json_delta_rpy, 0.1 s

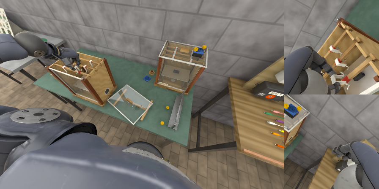R 496 -355 1274, 0 0 -100, 100 0 0, 96, tips 15 -12 123, 21 106 124, 4 106 125, -13 107 122, -28 104 102. L 384 534 1055, 1 32 -95, -100 1 -1, 6, tips 15 -31 124, 16 -59 126, 7 -45 63, -10 -43 56, -22 -42 51. Base. Head 21 56. Camera 116 25 1419, 52 20 -83, 36 -93 0

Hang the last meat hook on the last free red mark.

{"left": {"position": {"x": 0.0, "y": -0.1, "z": -1.7}, "grip": 0.00}}
